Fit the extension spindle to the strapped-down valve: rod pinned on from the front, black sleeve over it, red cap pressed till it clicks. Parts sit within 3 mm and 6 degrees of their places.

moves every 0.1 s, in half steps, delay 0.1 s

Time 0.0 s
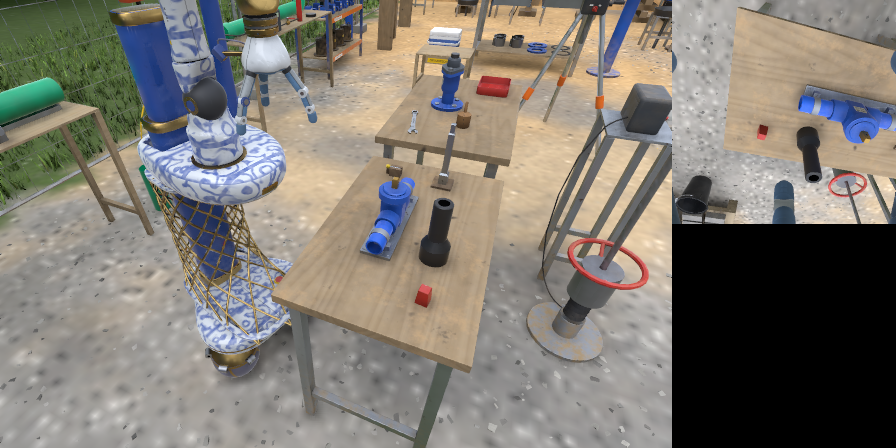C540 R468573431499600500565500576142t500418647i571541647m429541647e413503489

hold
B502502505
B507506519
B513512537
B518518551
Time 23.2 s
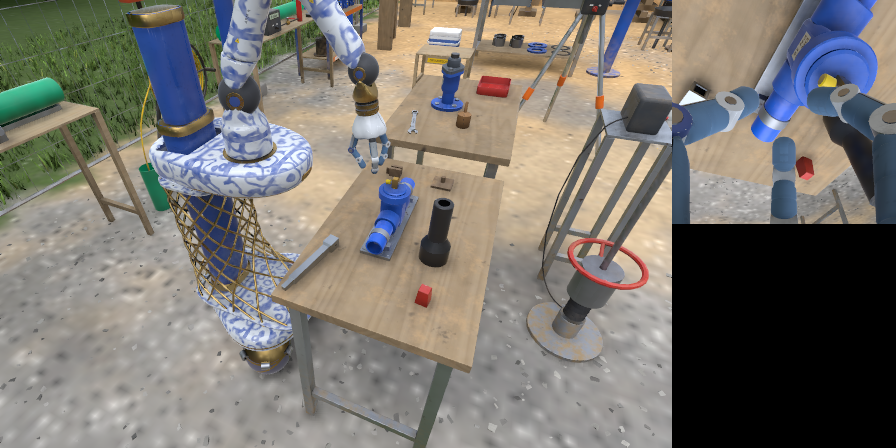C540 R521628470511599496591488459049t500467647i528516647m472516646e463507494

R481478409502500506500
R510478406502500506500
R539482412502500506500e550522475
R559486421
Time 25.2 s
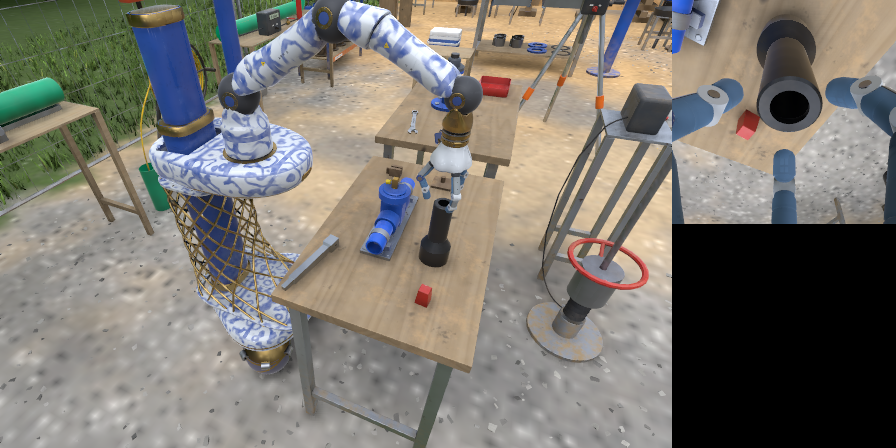C540 R565632434500600500591500459060t500462647i533519647m467519646e501540475

R502554500t500505500i495498500m504498500
R500544500t500505500i495498500m504498500
R498530498t500505500i496497500m504498500
R498514498t500505500i496497500m504498500
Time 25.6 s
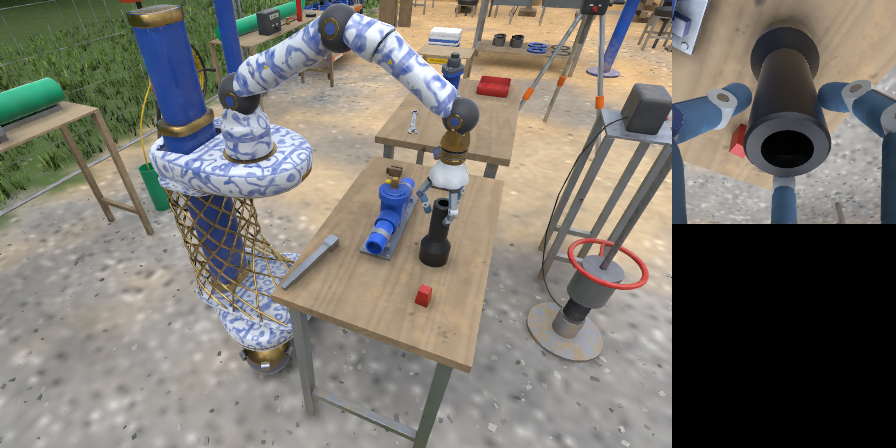C540 R565641434500600500591500459051t500468647i529517647m470517646e503544474

R500504500t500505500i500499500m504498500
Rt500499500i501501500m504498500
Rt500505498i493496497m505497498
Rt500516494i478488491m518489492
Rt500526488i468481482m529483483
Rt500528486i466480479m532481480
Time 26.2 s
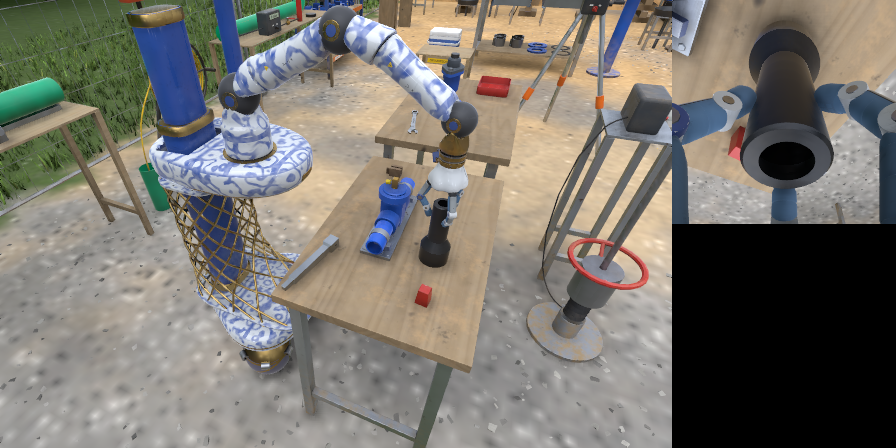C540 R565642434500600500591500459043t500472646i526515646m474515646e504544473

Rt500527487i467480480
hold
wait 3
R500496500
hold
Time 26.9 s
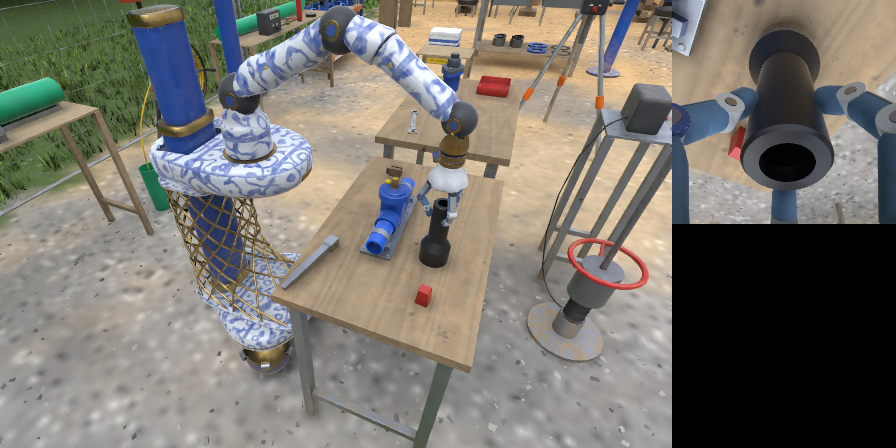C540 R565642434500600500591500459042t500473646i526515646m475515645e504544473

hold
hold
R498472500
R498444500
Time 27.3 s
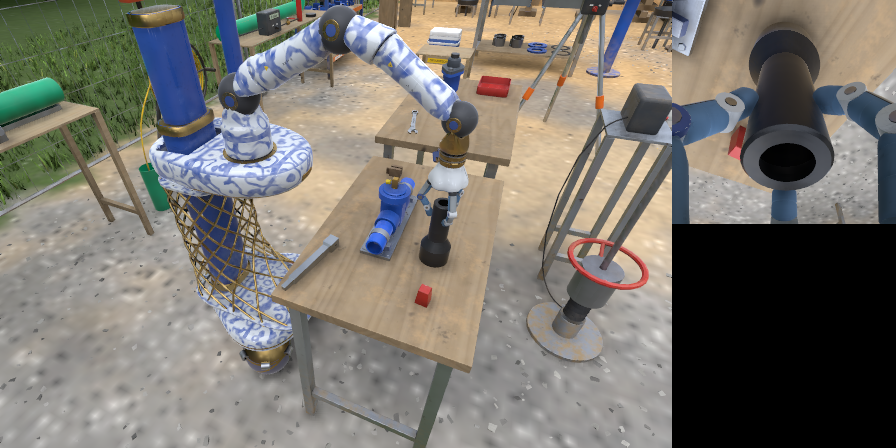C540 R565642434500600500591500459042t500473646i526515646m475515645e504544473

R498418502
R498402504
R498396508
R495398510
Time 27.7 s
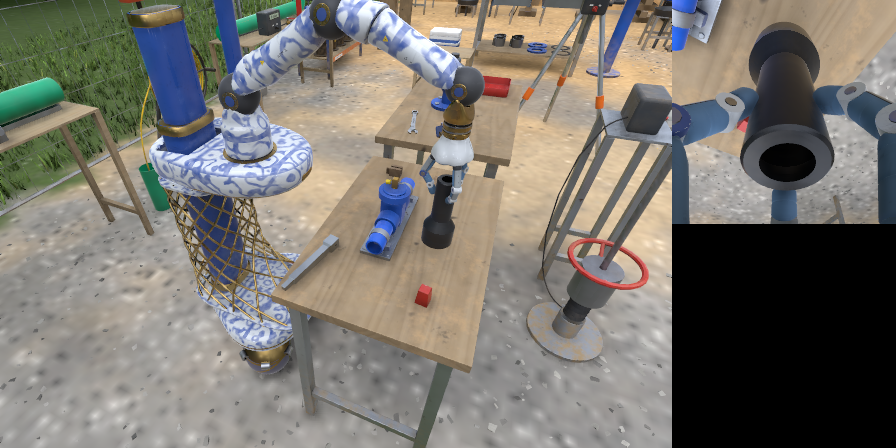C540 R565622435500600500591500459042t500473646i526515646m475515645e499537475

R493398512
R491398513
R491398517
R489398519
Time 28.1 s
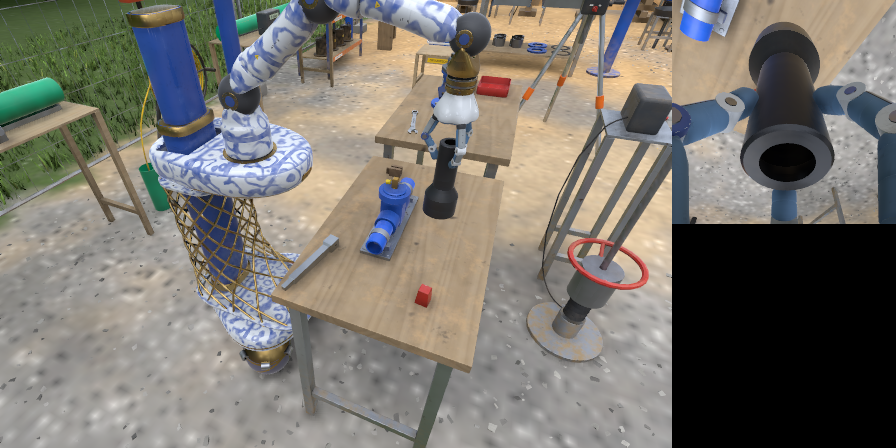C540 R563597438500600500591499459042t500473646i526515646m475515645e493528478

R487398521
R485400523
R484402527
R482404531
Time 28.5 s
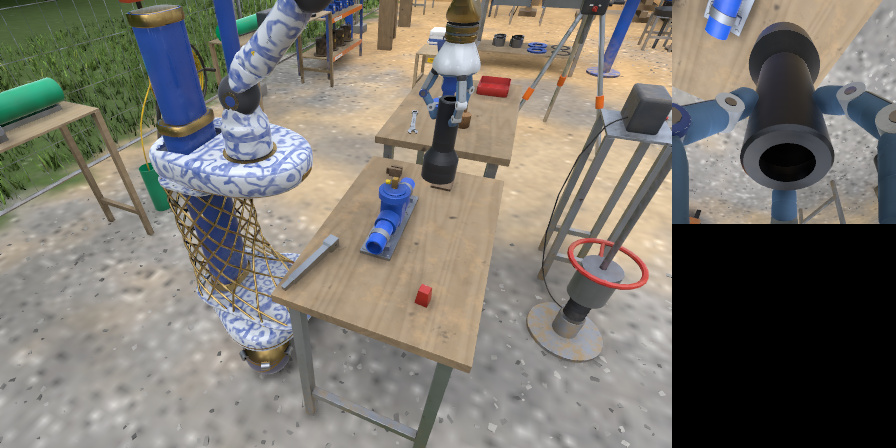C540 R560577442500600499591499459042t500473646i526515646m475515645e489525480

R478408535
R474412540
R467418552
R462430560
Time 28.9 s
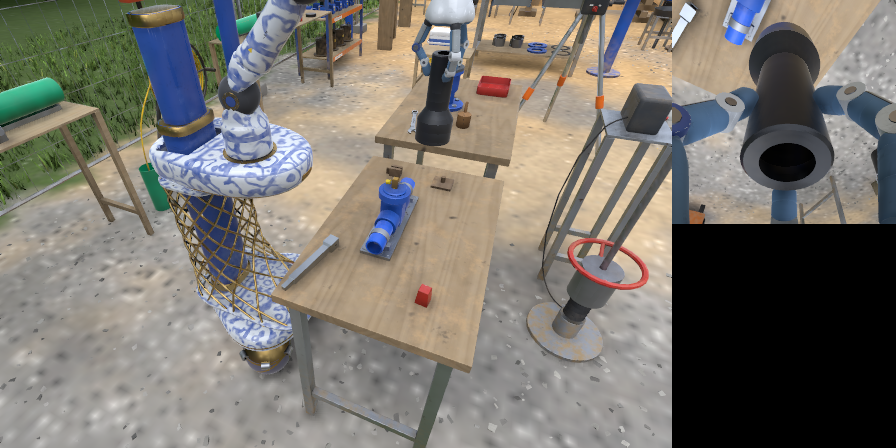C540 R553555453500600499591499459042t500473646i526515646m475515645e483519484

R454452571
R451470575
R456486565
R469500548i468479480m532482481
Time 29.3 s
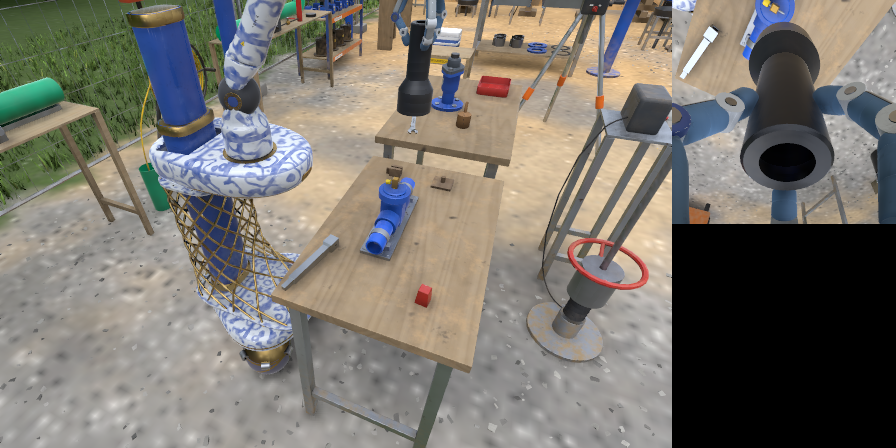C540 R543548468500600499591499459042t500473646i526515646m475515645e470510493

R485504523
R496500508
hold
hold
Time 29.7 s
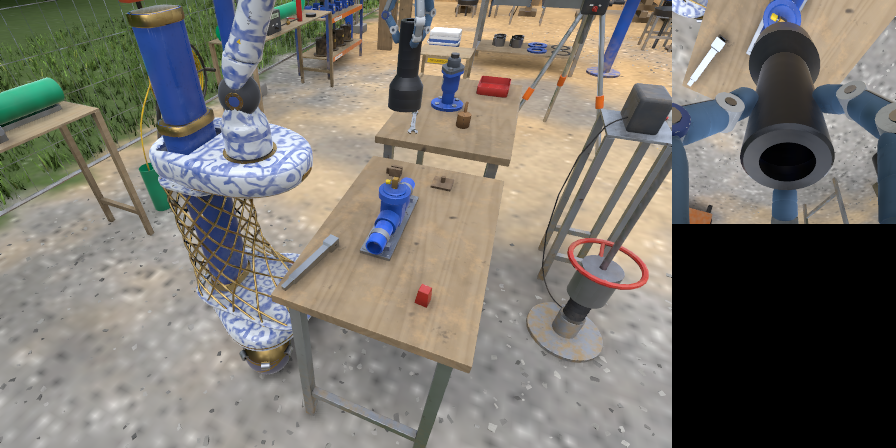C540 R541548471500600499591500459042t500473646i526515646m475515645e467509494

R500524500502500502500
R500550500
R500570500502500500500
R498578500
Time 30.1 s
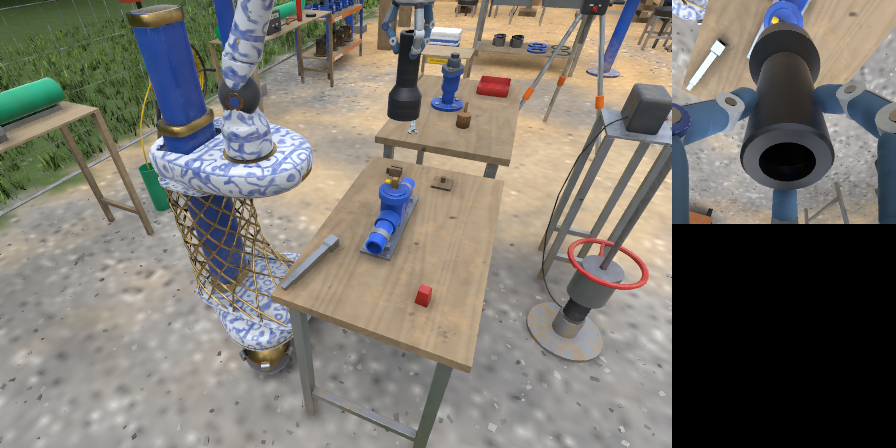C540 R541556471499600500591501459042t500473646i526515646m475515645e466509494

R498572500e491496510
R500558500
R500552500
R498552500
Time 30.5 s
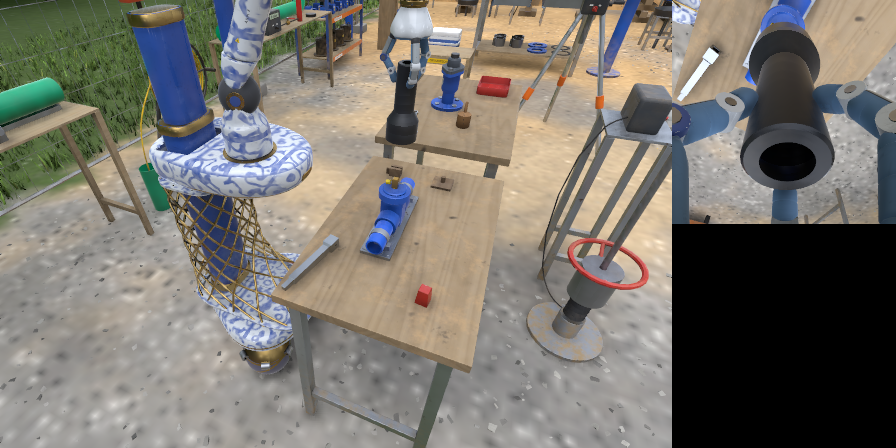C540 R541572471499600501591501459042t500473646i526515646m475515645e465508495

R498560500
R500570500
R500582500
R498588500i466480480m531480481
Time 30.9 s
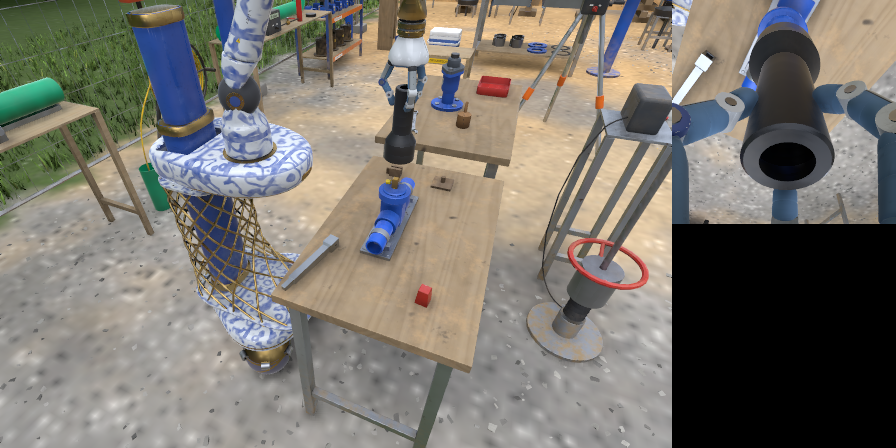C540 R541589471499600501591501459042t500473646i526515646m475515645e467509495

R498580500
R498568500
R500554500
R498542500
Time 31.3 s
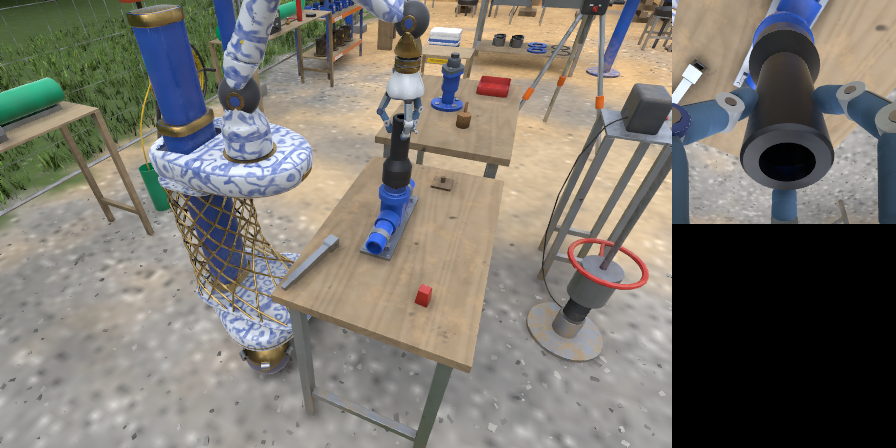C540 R541605471499600501591501459041t500473646i526515646m475515645e471511495

R498532500
R500522500
R500512500
hold
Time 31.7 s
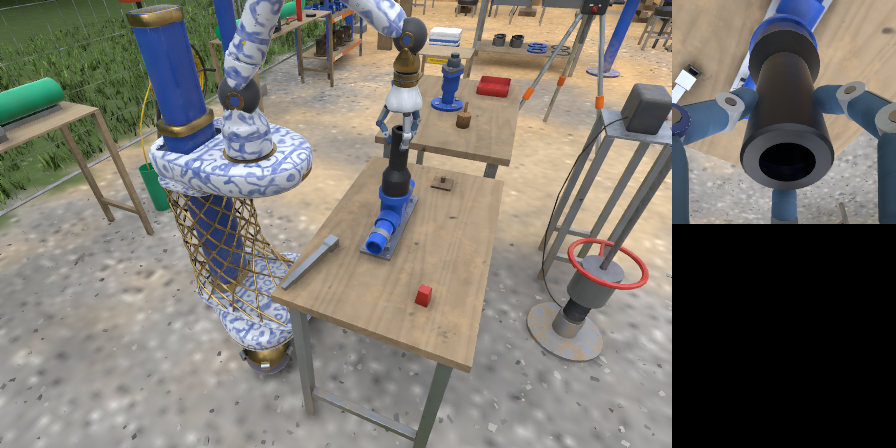C540 R541610471499600501591501459041t500472646i526515646m475515645e473511495

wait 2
R500500500t500514495i482489493m517490493
R500498500t500501500i499500500m501500500
Rt500499500i501500500m499500500
Rt500499500i501501500m499501500
R500496500t500499500i501501500m499501500
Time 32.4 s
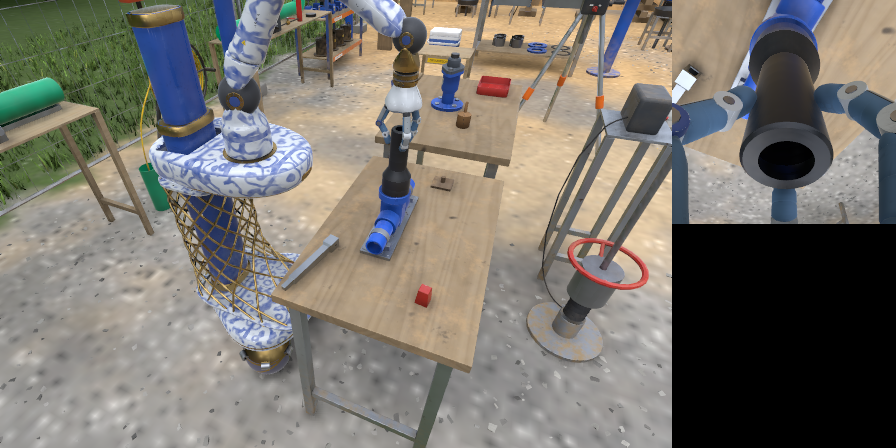C540 R541610471499600501591501459046t500470646i528516646m473516646e473511495

R500486500t500498500i502501500m499501500
R500466500t500497499i503501499m497501499
R500444498i502501499
R500422494t500497500i501501500m498501500
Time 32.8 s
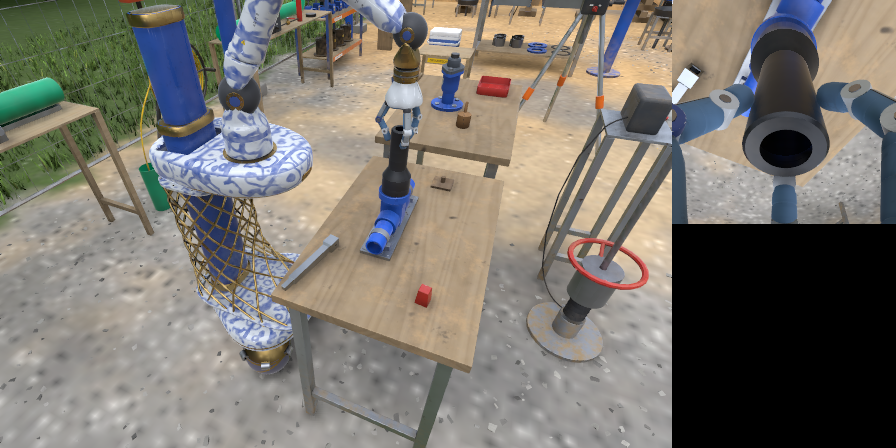C540 R541607471499600501591501459050t500468646i529517646m472517646e471511495

R501408488500502500500m499501501
R500412468t500498501m499501501
R501432446500502500500
R505464424
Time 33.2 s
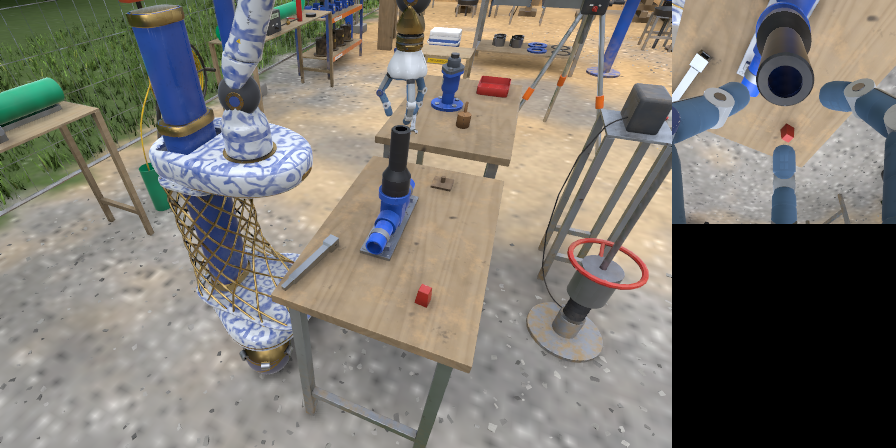C540 R541586466500600501591500458055t500465646i531518646m469518646e467509493

R507494410500502500500i501500500
R508524406
R507546410498502500500
R509560416498504500500
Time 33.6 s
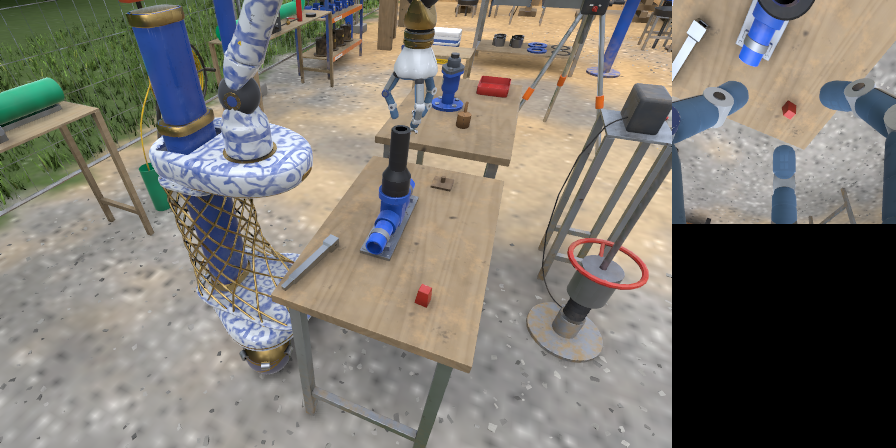C540 R542587447500600501590501457055t500464647i531518646m469518646e475514486

R509568422
R510576426498502500500e544538467
R510580432e544540467
R510582438498502498500e538542464
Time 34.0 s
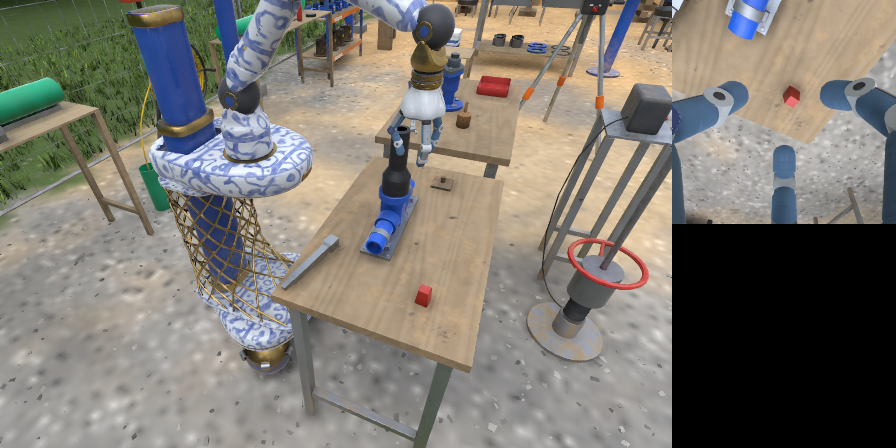C540 R545603430499600501589501455055t500464647i531518646m469518646e485522477

R507584442498504498500
R507586444
R507590446498502500500
R507592448498502498500
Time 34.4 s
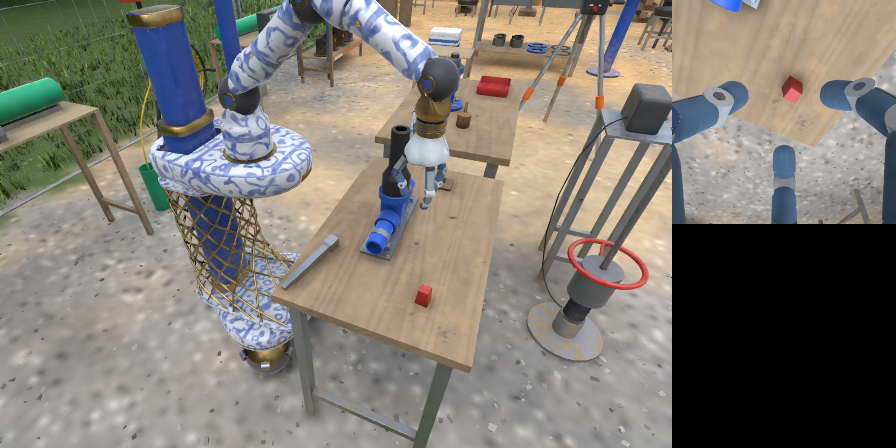C540 R547622417499600501588501453055t500464647i531518646m469518646e493534468

R509590452498502498500
R507590452
R507592454500504498500
R507592454
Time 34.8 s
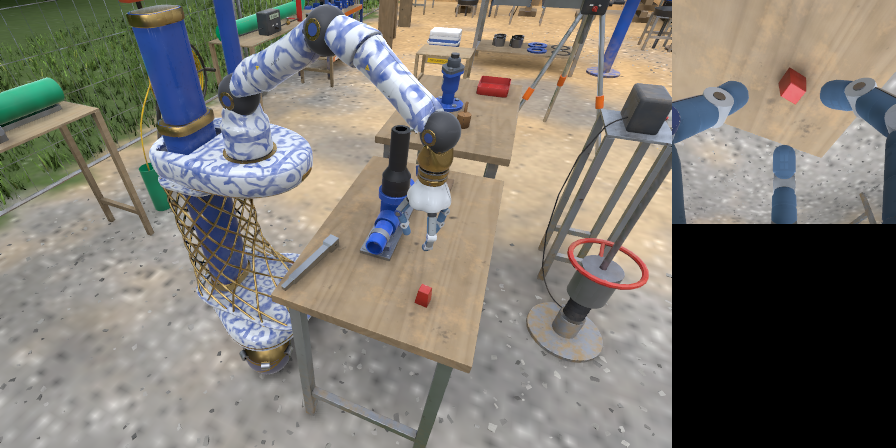C540 R548642406499600500588501452055t500464647i531518646m469518646e498548458

R507588456498502498500
R504572464
R503552476
R503528488
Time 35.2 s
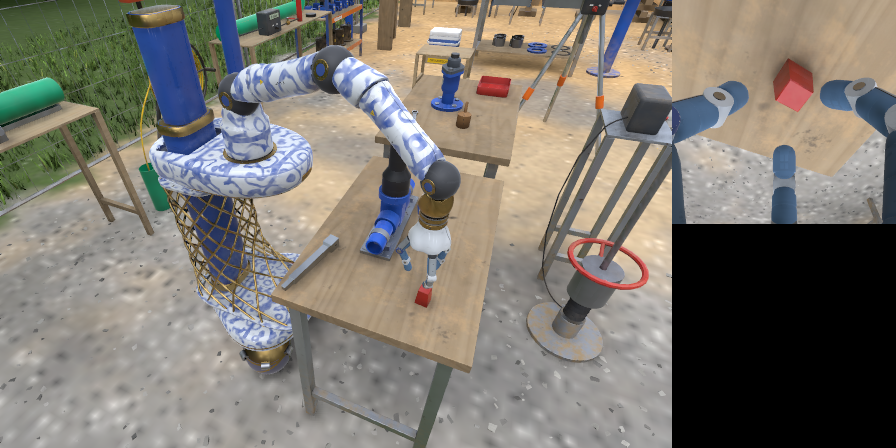C540 R549659397500600500587500451055t500464647i531518646m469518646e501563451

hold
R500500500500502500500
hold
hold
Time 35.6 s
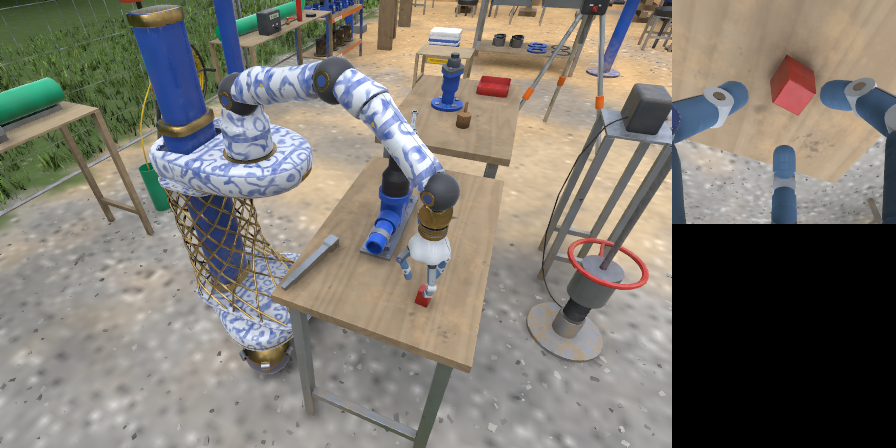C540 R549662396500600500587500450055t500464647i531518646m469518646e501564450

R504508500500502500500t500503500i498499500m502499500
R506520500500504500500t500505500i496498500m503498500
R506530500t500505500m503498500
R502534500500502500500t500505500i496498500m503498500
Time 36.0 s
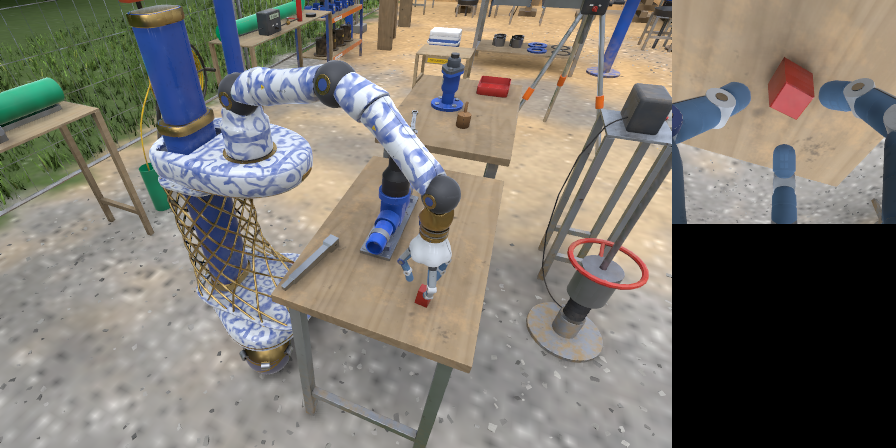C540 R550665396500600500586500448050t500468647i529517646m471517646e501568450

R502530500t500505500i496498500m503498500
R500526502t500505500i496498500m503498500
R500520502t500505500i496498500m503498500
R500512500t500505500i496498500m503498500
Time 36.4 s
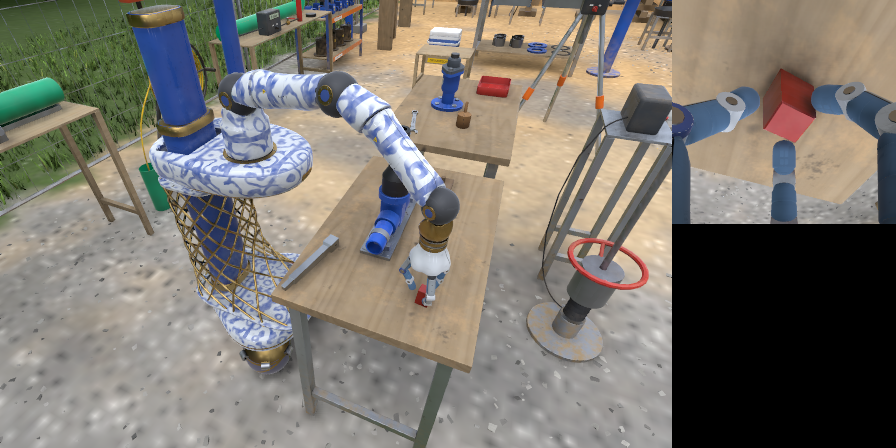C540 R551671396499600500585501448040t500474647i525514646m475515646e502572449

Rt500505500i496498500m503498500
R500500500t500505500i496498500m503498500
Rt500505500i501501500m503498500
Rt500505500i501501500m503498500
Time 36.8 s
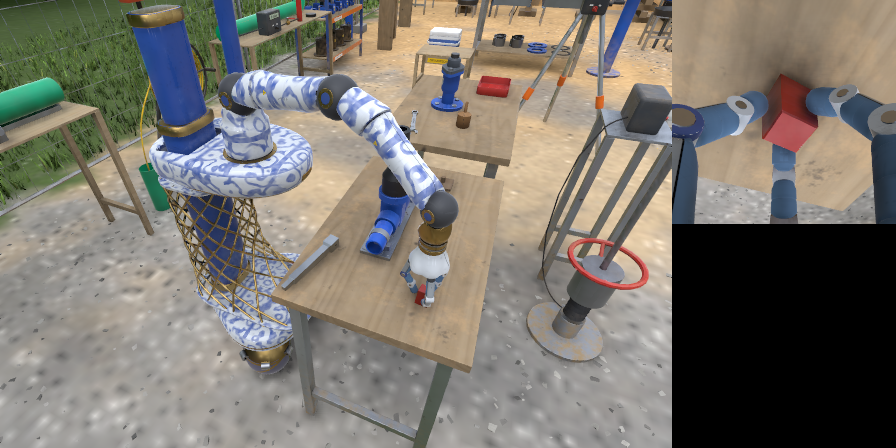C540 R551672396500600500585500448031t500480647i522513647m478513646e502572449

Rt500505500m503498500
Rt500499500m504498500
Rt500501499m500501500
Rt500509496i489494496m509495496
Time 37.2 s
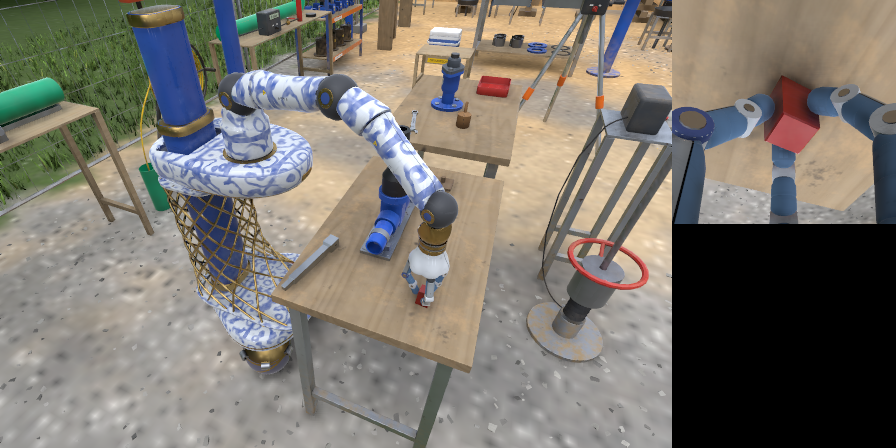C540 R551672396500600500585500448028t500483647i523514647m480511647e502572449

Rt500514493i483490492m516491492
Rt500514493i482490491m517490491
R500494500t500516491i479488488m521488487
R500472500t500517491i477488487m523488486
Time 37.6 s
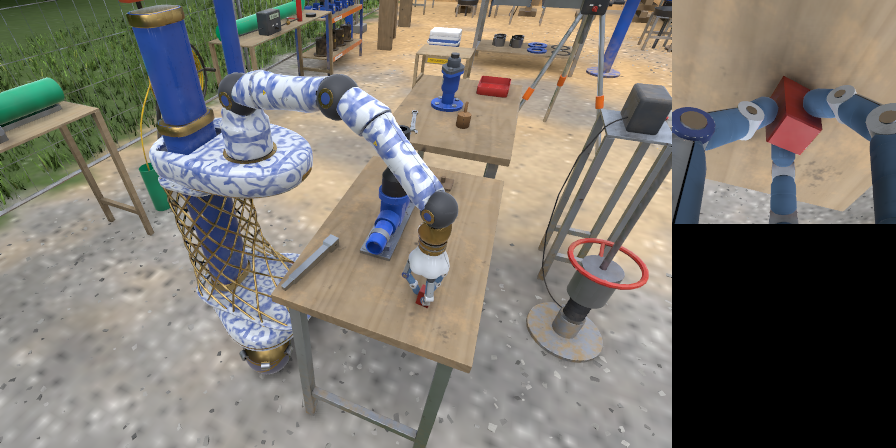C540 R551672396500600500585500448022t500487645i521511645m482509646e502572449

R500446504t500515492i476489487m524489486
R497422514t500516490i473487484m527488483
R497404524500498500500t500517490i471486483m529487482
R496400536500496500500t500519488i469485480m531486478
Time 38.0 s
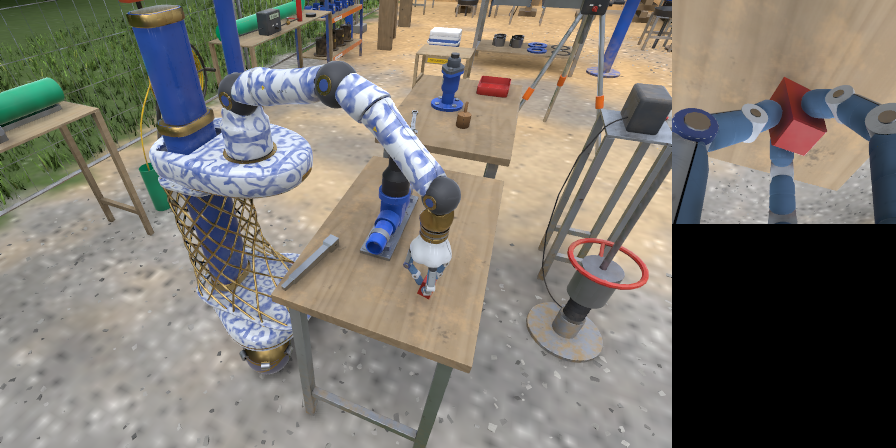C540 R550659398500600500585500448019t500490644i520510645m482508645e500559453

R495402542500496500500m532486478
R493406546e487426547
R493408550500498502500i468486479
R495408554500496502500
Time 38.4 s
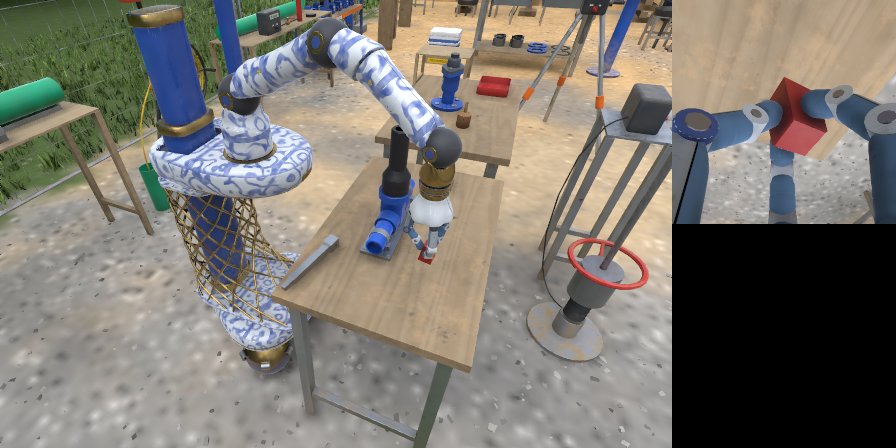C540 R549638408501600500587499450018t500490644i520510645m482508645e497541463

R495410554
R493412558502496500500
R492412560
R492412562502498502500i468486479m533487477
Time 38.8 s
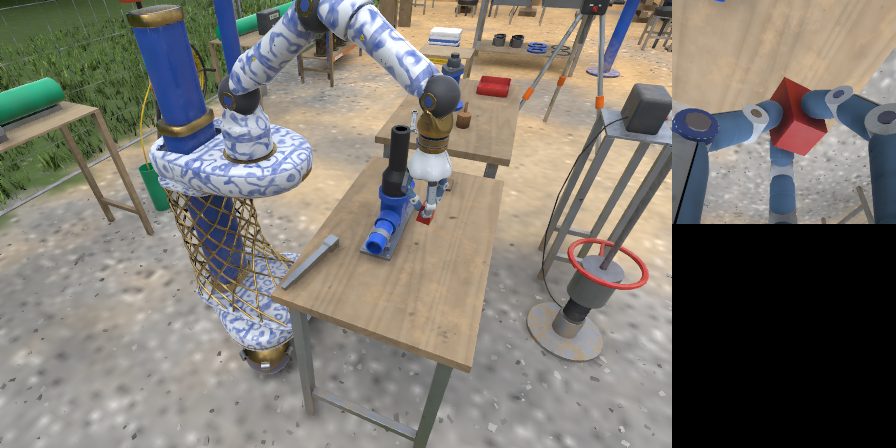C540 R548619420501600500588499452018t500490644i520511645m482508645e490528473

R492416562500496502500
R492418564
R492420568502498502500
R492422572502496502500
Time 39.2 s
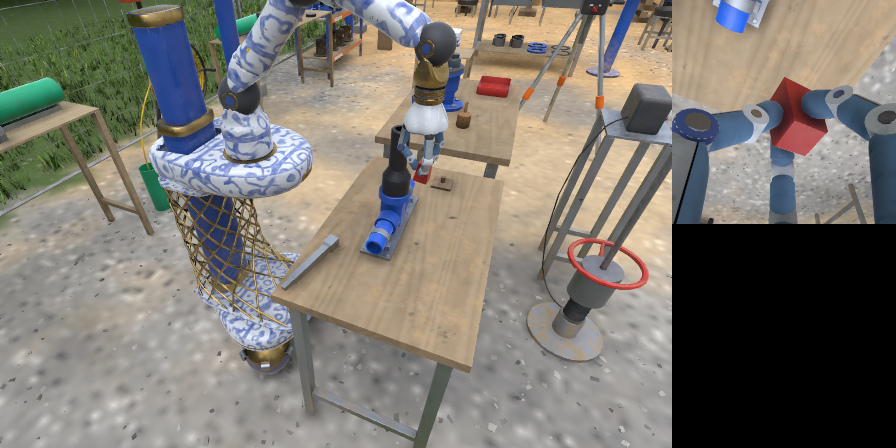C540 R546603432501600499589499454018t500491644i520511645m482509645e483520480

R492426574
R489432579500498500500t500517489i467487479
R489438583502498500500
R487448589502496500500i467487478m534487476
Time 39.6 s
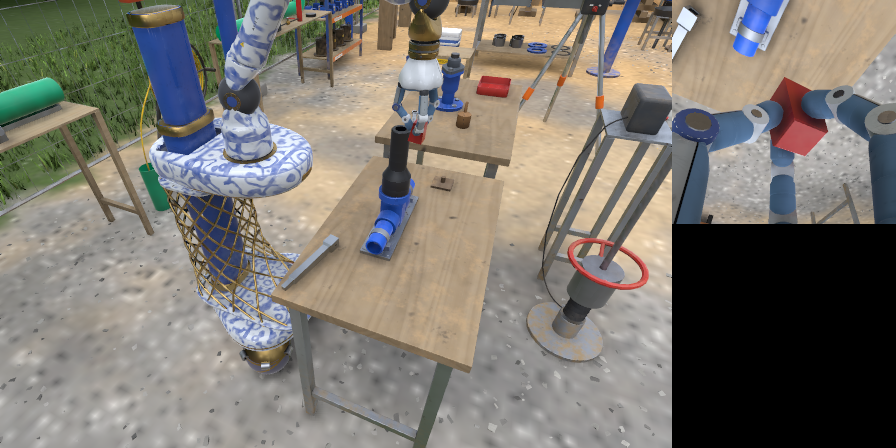C540 R544587449500600499590499456018t500491644i520511645m482509645e474513489

R489460589
R489474578500498502500
R493488556
R496496530t500516490i466487478
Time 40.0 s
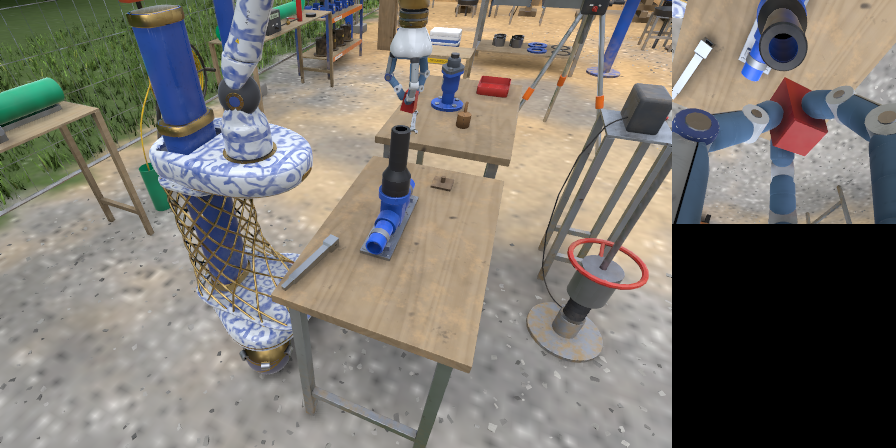C540 R541578469500600499591500458018t500491644i520511645m482509645e464508495

hold
R500498500502500500500m535488475
hold
R500500500
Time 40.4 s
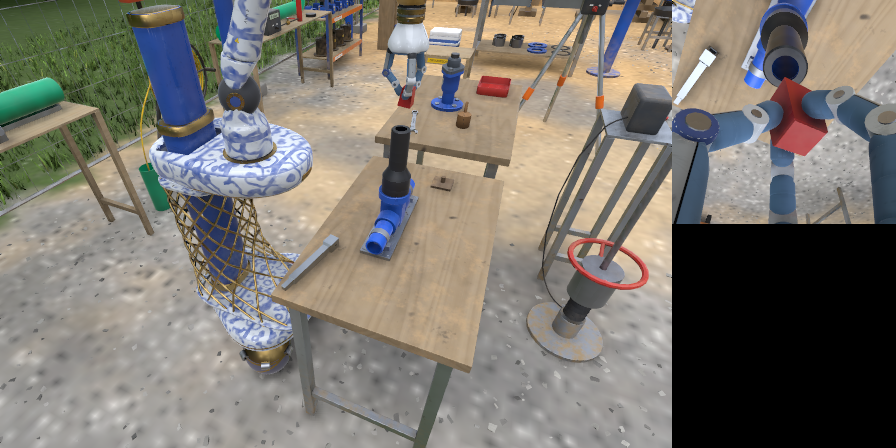C540 R541578471500600500591500458018t500491644i520511645m482509645e464508496

R496506502498498494500
R492514504495496488500t499515491i466487477
R488514503493496486500
R490514503495496488500
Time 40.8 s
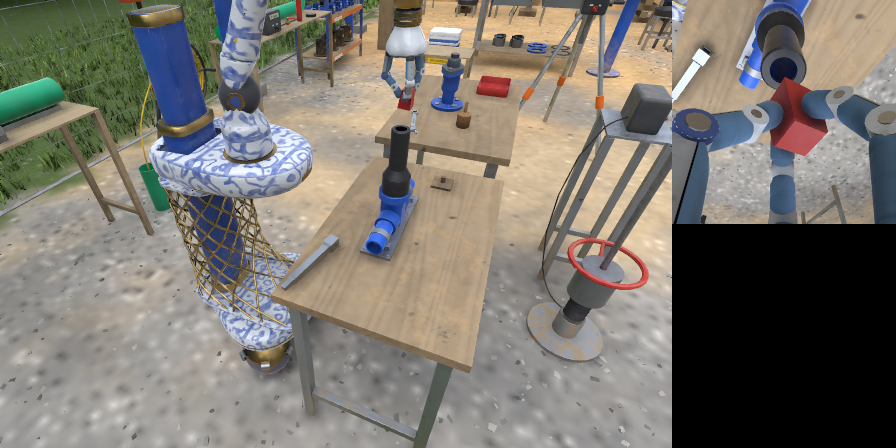C540 R540580472504600498591495460018t500491644i520511645m482509645e461507496

R494516502
R498520502
R500526500
R500530500t499514492i465487477m536489475
